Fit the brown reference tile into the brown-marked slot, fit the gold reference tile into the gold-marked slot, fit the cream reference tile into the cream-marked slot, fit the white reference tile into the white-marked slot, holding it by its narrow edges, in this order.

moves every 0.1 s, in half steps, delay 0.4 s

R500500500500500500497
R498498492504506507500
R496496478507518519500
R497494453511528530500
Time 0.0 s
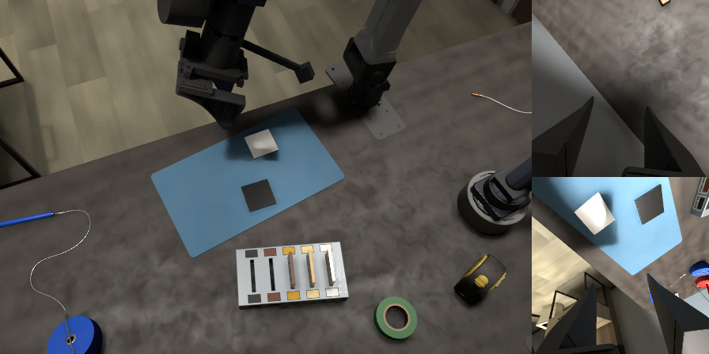C564 R483653355471592475503475403075 L546645216450586492552537577075

R504488422511536546500
R519484399510536553500
R532482384510534557500
R545482375512530556500
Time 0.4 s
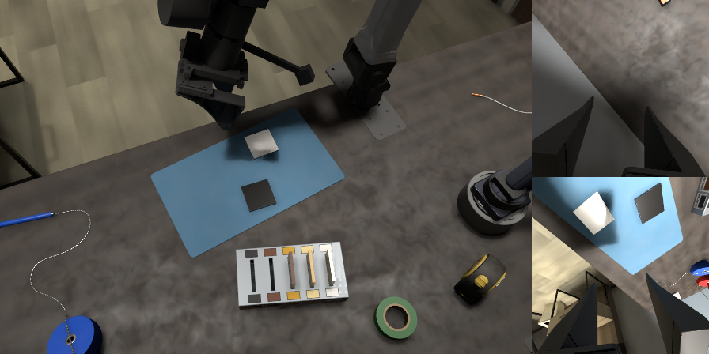C564 R483653353467592478502478403072 L546645216450586492552537577075

R552484370517528556500
R559488366519524557500
R564488359522522558500
R566484358518516558500
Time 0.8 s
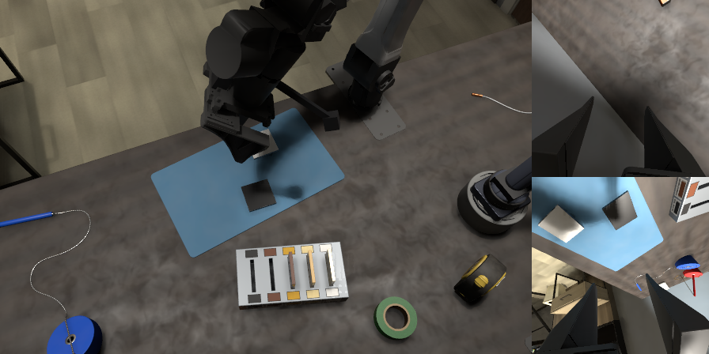C564 R491651335448584484503483401072 L546645216450586492552537577075

R566486363510510553500
R554494384507506541500
R540506409503502530500
R517518445505500520500
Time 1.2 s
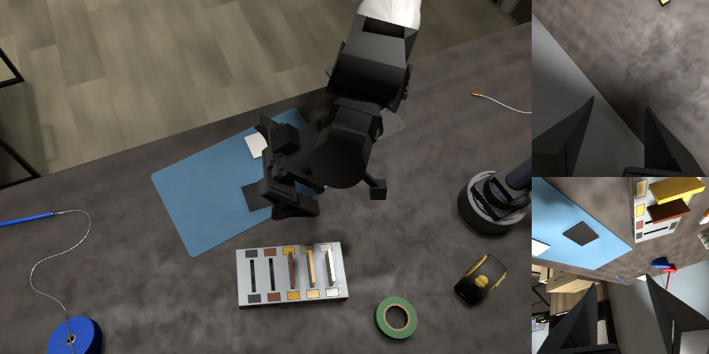C564 R504652312431572491506494400072 L546645216450586492552537577075

R496528482510502511500
R486528503511502508500
R483520506
hold
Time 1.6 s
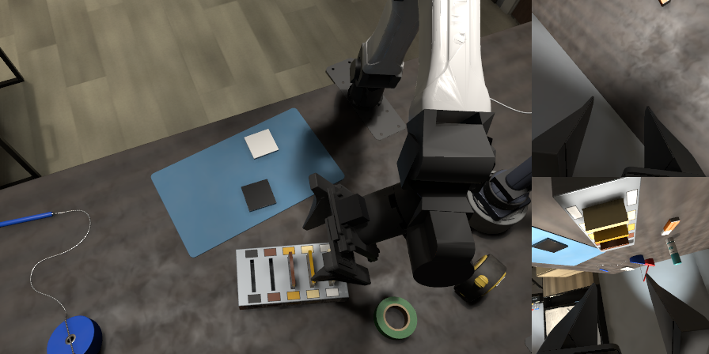C564 R513653295422562492508497400072 L546645216450586492552537577075

hold
hold
R491526500504500500500
R491540495502498495500
R485558492500498491500
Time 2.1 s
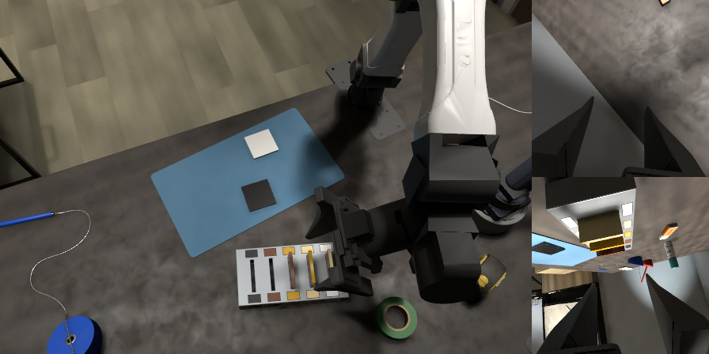C564 R513655295421561493508499400072 L546645216450586492552537577075

R477574494501500488500
R470586499
R469590504503502487500
R470586508505502491500
R476576510505502491500
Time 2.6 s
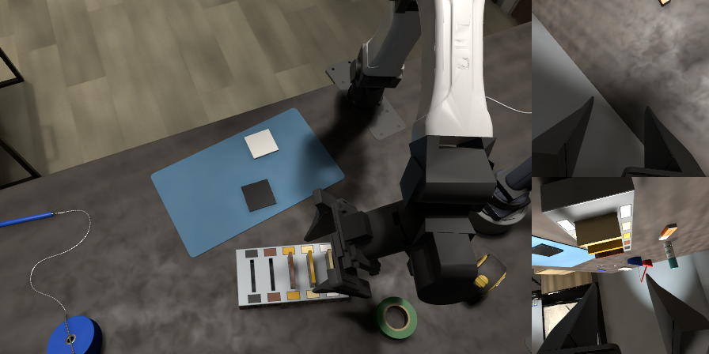C564 R512658294422562493508499400072 L546645216450586492552537577075

R483564506504500494500
R488554508504498496500
R493544508506498495500
R495538509
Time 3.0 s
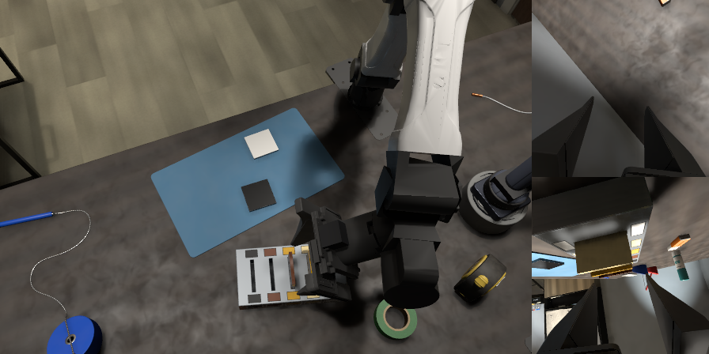C564 R507668296424564496506500400072 L546645216450586492552537577075

R497532508
hold
R500526509
hold
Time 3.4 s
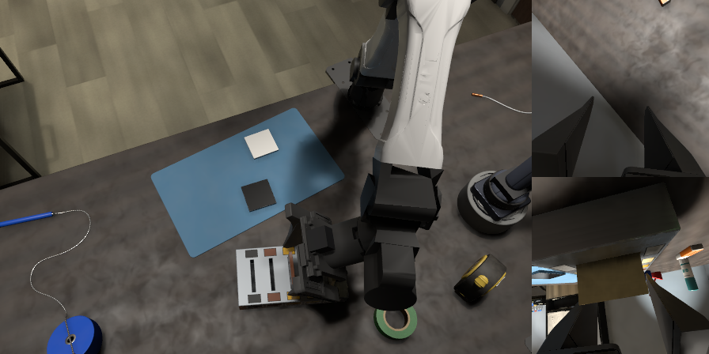C564 R506673297424565496505500400072 L546645216450586492552537577075

R500524509506500495468
hold
hold
hold
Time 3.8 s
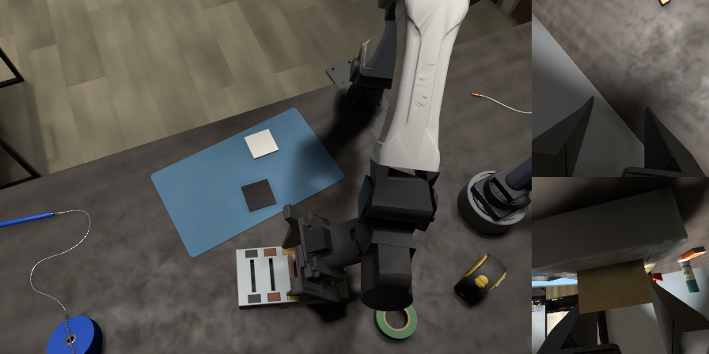C564 R505673297424565496505500400072 L546645216450586492552537577075

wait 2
R499494507503500496500
R498468505499500498500
R499452507501500497500
R499438512504500498500
R498426514507498496500
R497424517513496494500
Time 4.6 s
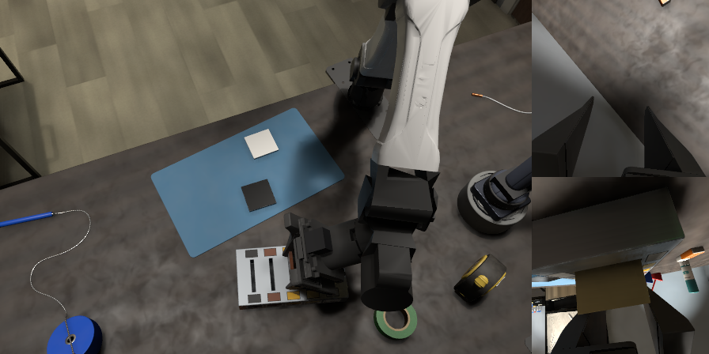C564 R505673296424565496505500400049 L546645216450586492552537577075

R495442521519496493500
R491464522526496489500
R489486523530496488500
R488502521533496486500
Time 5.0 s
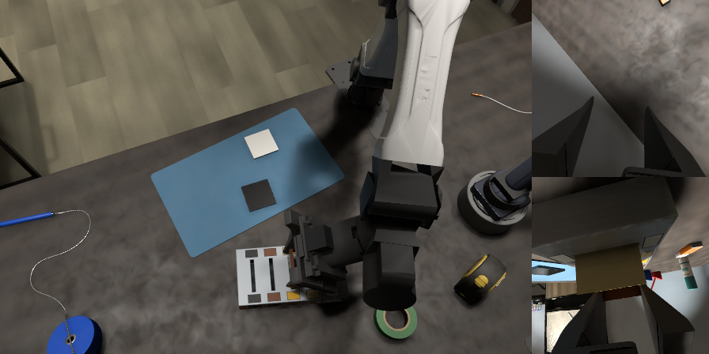C564 R505668297425566497506502400049 L546645216450586492552537577075

R482518513533496486500
R476526505530498485500
R475524494523500488500
R478518486513502491500
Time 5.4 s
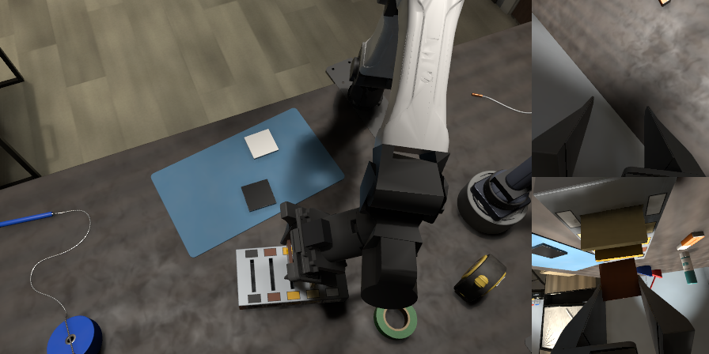C564 R504662298426567501507509401049 L546645216450586492552537577075

R485514487
R492512493504500496500
R496510497
hold
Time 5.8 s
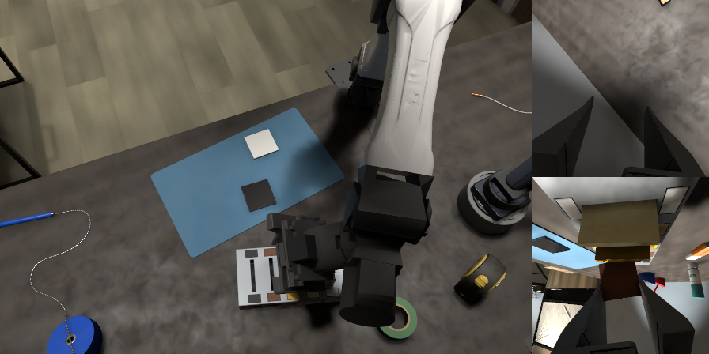C564 R500665298429570509507519402049 L546645216450586492552537577075

hold
R492514497
R488520495505502497500
R486524494
R486526494
R486520494504504498500
R486516494
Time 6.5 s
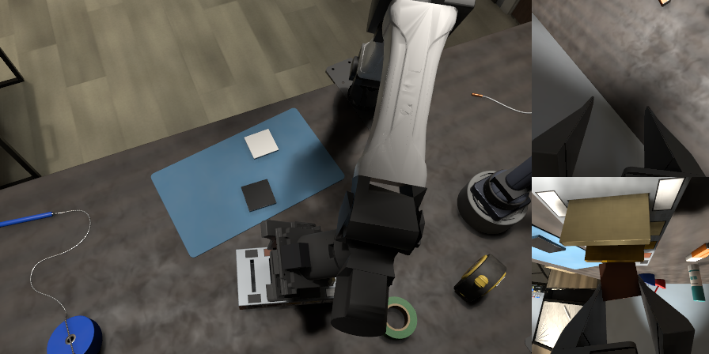C564 R500665297429570509507520402049 L546645216450586492552537577075

R483516493
R483516493
R494518487502500499500
R502518477500498500500
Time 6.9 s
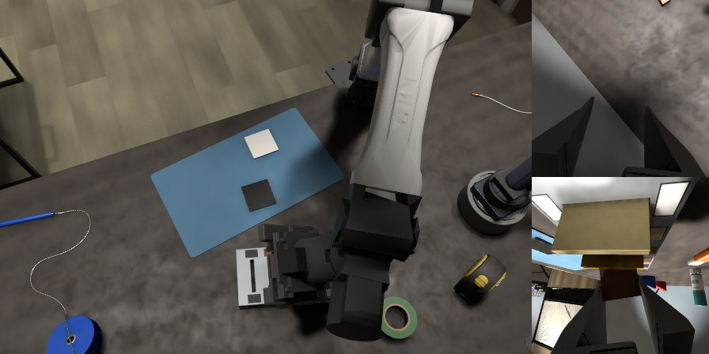C564 R499667296429570511506521403049 L546645216450586492552537577075

R499514467497498508500
R495508458493498517500
R493498463490496521500
R496492469487494524500
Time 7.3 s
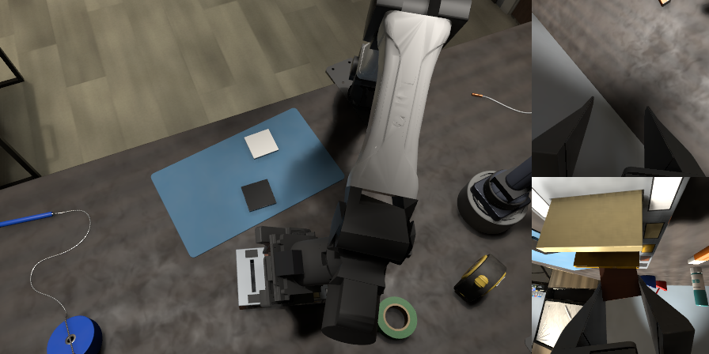C564 R498667295429570511505521402049 L546645216450586492552537577075

R496496469478494522500
R497504466467494519500
R494508470453496510500
R489512474446500500500
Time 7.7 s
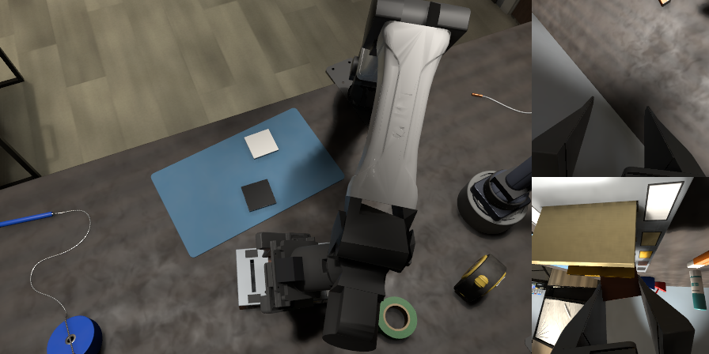C564 R498669294427568511506523403049 L546645216450586492552537577075

R489522483448500494500
R493526490456500493500
R495528498470500493500
R497520504482500495500
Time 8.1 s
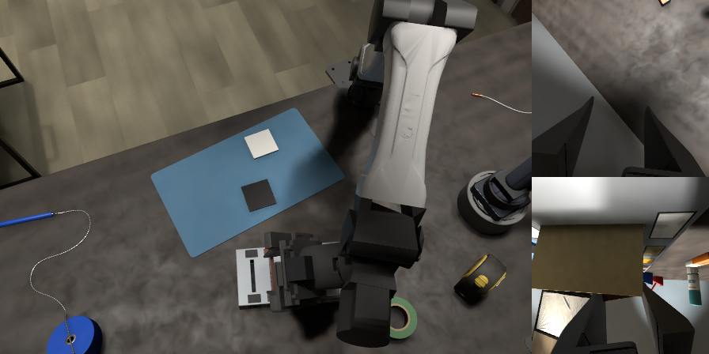C564 R498670295422563506507518402049 L546645216450586492552537577075

R498514505491500495500
R498508505
hold
hold
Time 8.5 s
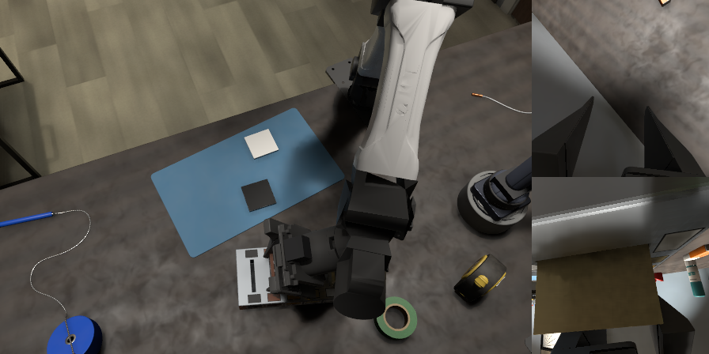C564 R498673296423564496506502400049 L546645216450586492552537577075

R498508505497500495523
hold
hold
hold
hold
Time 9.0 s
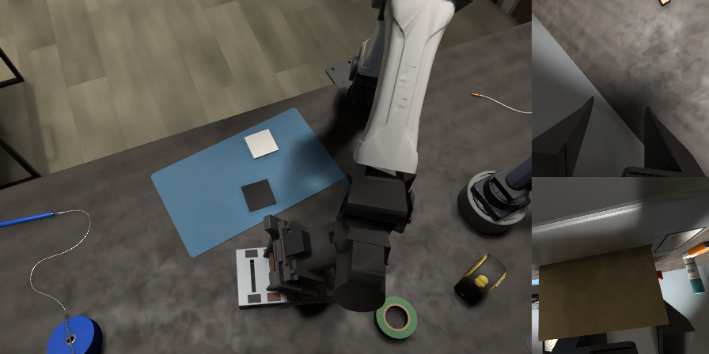C564 R498674296423564495507500400049 L546645216450586492552537577075

hold
R502500504
R510486502497502499500
R523470502496506504500
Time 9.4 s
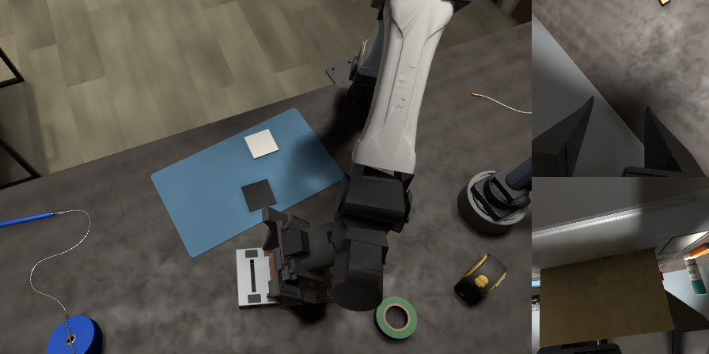C564 R498674296424564495506500400072 L546645216450586492552537577075

R544464507496510504500
R559462511496512502500
R570460506
R567464500495508503500
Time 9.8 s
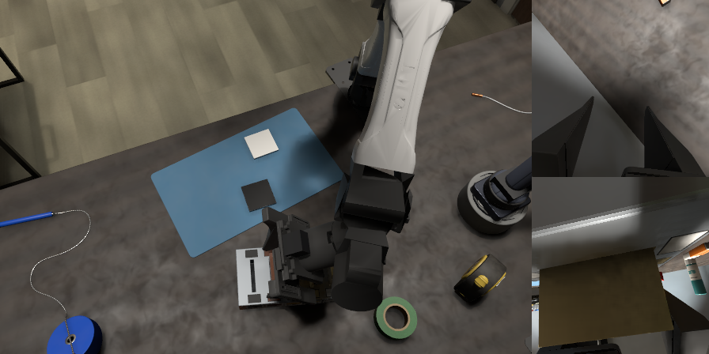C564 R498674296423564495507500400072 L546645216450586492552537577075

R553482498497506504500
R541498498502502504500
R525506497
R513506496
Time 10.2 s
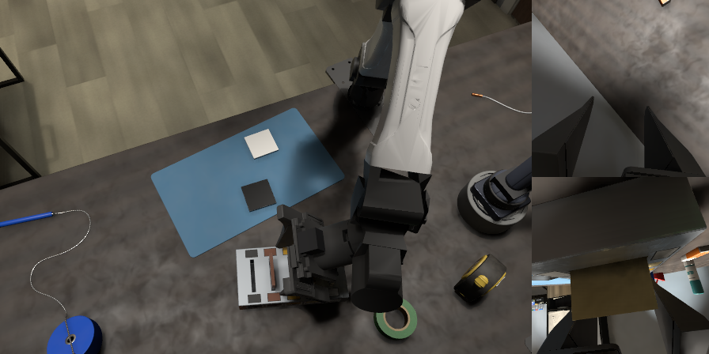C564 R506673297424565497505501400072 L546645216450586492552537577075

R505506493503500505500
R501502493
hold
R498496492500500504500
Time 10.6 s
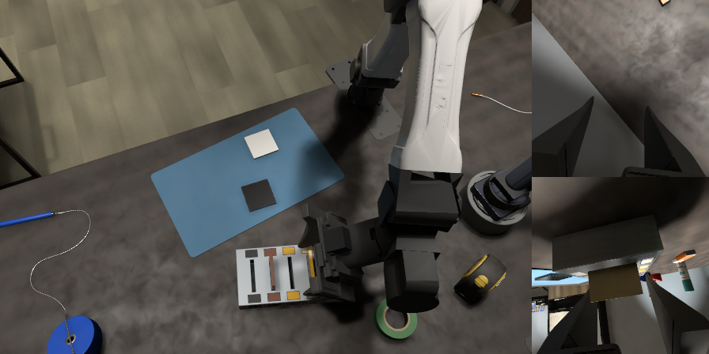C564 R513672297424565497505501400072 L546645216450586492552537577075

hold
R498498492500500504468
hold
hold
